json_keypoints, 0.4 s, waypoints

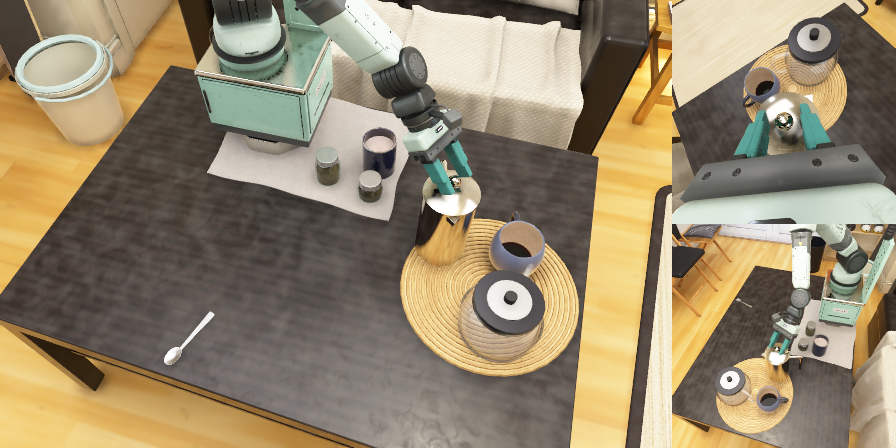R 249 471 235, 29 58 -76, 90 -44 0, 44. Camera 923 465 1047, -53 -18 -83, -28 96 -3
{"arm": {"points": [215.1, 401.3, 326.7, 220.6, 485.2, 235.3, 278.2, 456.8, 235.2]}}

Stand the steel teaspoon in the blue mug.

{"arm": {"points": [220.9, 366.8, 358.1, 232.6, 448.7, 265.4, 287.8, 415.7, 265.6]}}
